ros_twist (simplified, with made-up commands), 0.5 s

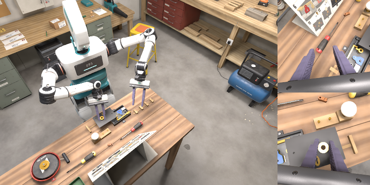R 422 -85 954, 42 -17 -89, -33 -94 3, 28. L 529 152 1062, 41 -40 -82, -70 -72 0, 51. Base. Camera 1171 -279 2103, -53 36 -77, 56 83 0

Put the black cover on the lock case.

right_twist: {linear: {x: 0.025, y: 0.179, z: -0.028}, angular: {x: 0.03, y: 0.07, z: 0.01}}
right_gripper: {position: 0.018}
left_twist: {linear: {x: 0.000, y: 0.000, z: 0.000}, angular: {x: 0.00, y: 0.00, z: 0.00}}
left_gripper: {position: 0.051}
cmd_vel: {linear: {x: 0.000, y: 0.000}, angular: {z: 0.000}}
